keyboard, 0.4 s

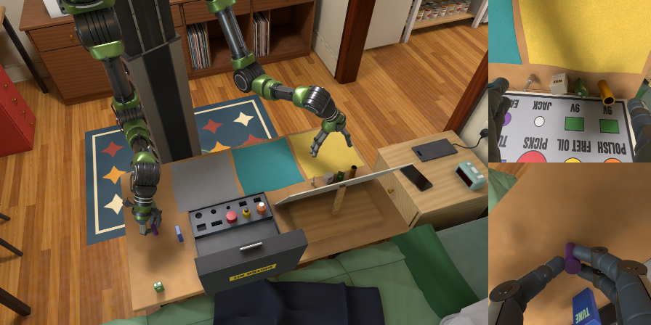R -370 1146 648, 0 100 0, 32 0 95, 9, tips 0 -13 145, 12 12 146, -12 14 146. L 295 1060 927, 5 98 -20, 97 0 26, 126, tips 0 75 145, 12 -74 147, -12 -74 147. Base. Camera 1198, -3 77 63, 100 4 0

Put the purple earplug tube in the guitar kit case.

R> d1 r36 x9
